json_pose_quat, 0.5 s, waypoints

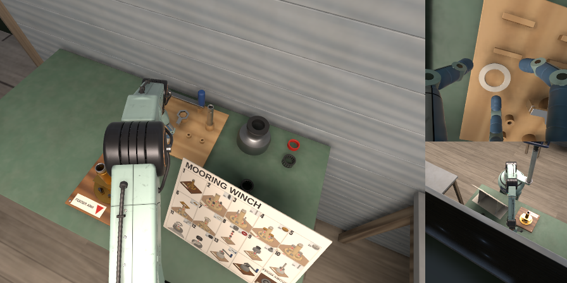R 546 346 51, -3 14 -99, 97 -25 -7, 73, tips 0 -45 147, 39 22 146, -39 22 147. Base. Camera 144 -37 867, 48 18 -86, 40 -92 4
{"arm": {"position": [0.546, 0.346, 0.051], "rotation": [0.064, -0.791, -0.608, -0.030], "gripper": 0.073, "thumb": [0.000, -0.045, 0.147], "index": [0.039, 0.022, 0.146], "middle": [-0.039, 0.022, 0.147]}, "base": [0.000, 0.000, 0.000]}

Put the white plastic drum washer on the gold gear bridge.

{"arm": {"position": [0.548, 0.326, 0.066], "rotation": [0.002, -0.793, -0.610, -0.002], "thumb": [0.000, -0.044, 0.147], "index": [0.038, 0.022, 0.146]}}
